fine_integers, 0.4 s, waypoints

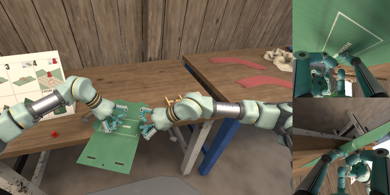R 487 -87 24, 32 67 -67, -21 74 64, 10, tips 0 -1 148, 17 9 108, -17 10 108. L 540 3 15, -5 -50 -86, 81 48 -32, 10, tips 0 -1 146, 17 -9 109, -17 -9 108. Base. Camera 107 -19 514, 75 -17 -64, -22 -97 0
48736,-8740,2370,-1137,25668,10079,1048,0,-143,14752,1671,932,10792,-1651,969,10823,53982,254,1545,13231,25284,-7158,982,0,-55,14630,1669,-944,10852,-1651,-940,10847,0,0,0

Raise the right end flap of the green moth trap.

47803,-10815,3336,-1146,25671,10100,1151,0,-29,14687,1681,934,10785,-1658,977,10815,53891,252,942,13114,25367,-7089,1569,0,1036,15207,1679,-905,10841,-1639,-908,10840,10,9,-4
